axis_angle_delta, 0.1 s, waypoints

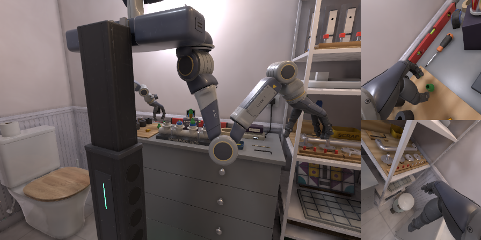R 209 -564 189, 0 1 -100, 50 -87 -1, 96, tips 15 -12 123, 21 106 124, 4 106 125, -13 107 122, -28 104 102. L 539 280 86, 0 0 -100, -96 28 0, 48, tips 15 -15 124, 23 -78 126, 7 -78 125, -10 -40 66, -21 -39 60. Base. Camera -524 -485 388, 85 47 -24, 48 -88 -1

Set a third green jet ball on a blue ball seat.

right position: 0.0 -0.1 0.0
left position: 0.2 0.5 -0.7; rotation: 0.55 -0.19 0.81 0.3; gripper: 4.9; thumb: -0.1 -0.1 0.0; index: 0.0 -0.1 0.0; middle: 0.0 -0.1 0.0; ring: 0.0 0.0 0.0; little: 0.1 0.0 -0.1
base: 0.0 0.0 0.0
